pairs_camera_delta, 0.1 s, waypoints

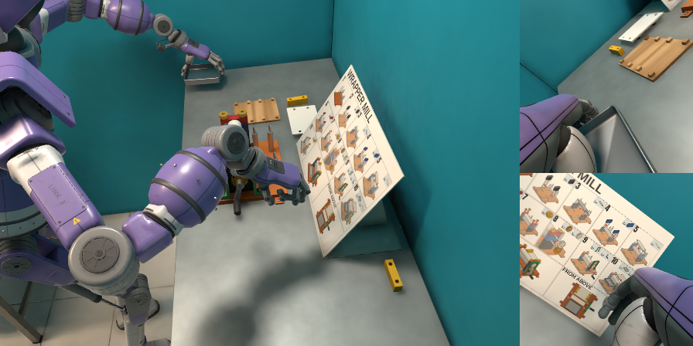R 52 58 932, 7 70 71, 99 -12 1, 36, tips 15 21 124, 24 72 125, 6 73 125, -10 40 66. L -206 -360 1532, 9 66 75, -100 4 9, 96, tips 18 26 115, 21 -117 117, 4 -115 121, -13 -115 117. Base. Camera 878, -7 -70 -71

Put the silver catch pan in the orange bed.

R: position x=+0 y=+0 z=+0 rotation rx=+0.4 ry=-0.6 rz=+0.1 grip=+1 thumb thumb_x=+0 thumb_y=-1 thumb_z=+0 index index_x=+0 index_y=+0 index_z=+0 middle middle_x=+0 middle_y=+0 middle_z=+0 ring ring_x=+0 ring_y=+0 ring_z=-1 | L: position x=-39 y=+23 z=-61 rotation rx=+6.5 ry=+14.1 rz=+12.9 thumb thumb_x=-6 thumb_y=-5 thumb_z=+1 index index_x=+0 index_y=+15 index_z=+5 middle middle_x=+1 middle_y=+16 middle_z=+3 ring ring_x=+1 ring_y=+14 ring_z=+4 | base forward=+0 left=+0 turn_left=+0.0
